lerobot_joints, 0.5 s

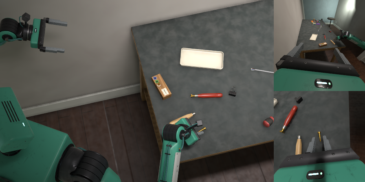R joints -16 42 20 125 17 -84 -132, 459 -565 31, 50 -45 -74, -66 -75 0, 26. L joints 56 45 -38 124 -91 50 -10, 537 66 346, 33 -90 -27, -94 -32 -10, 110. Torso joints 585. Camera -119 -528 1560, 39 17 -90, 35 -94 -3
{"right_j1.pos": -16.1, "right_j2.pos": 42.5, "right_j3.pos": 19.8, "right_j4.pos": 125.0, "right_j5.pos": 16.7, "right_j6.pos": -84.1, "right_j7.pos": -132.2, "right_grip.pos": 24, "left_j1.pos": 56.3, "left_j2.pos": 45.4, "left_j3.pos": -37.7, "left_j4.pos": 123.8, "left_j5.pos": -91.4, "left_j6.pos": 50.0, "left_j7.pos": -10.2, "left_grip.pos": 100, "t1.pos": 584.8}

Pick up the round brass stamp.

{"right_j1.pos": -16.0, "right_j2.pos": 42.5, "right_j3.pos": 19.4, "right_j4.pos": 123.2, "right_j5.pos": 16.6, "right_j6.pos": -82.4, "right_j7.pos": -132.4, "right_grip.pos": 24, "left_j1.pos": 56.3, "left_j2.pos": 45.4, "left_j3.pos": -37.7, "left_j4.pos": 123.9, "left_j5.pos": -91.4, "left_j6.pos": 50.0, "left_j7.pos": -10.2, "left_grip.pos": 100, "t1.pos": 584.7}
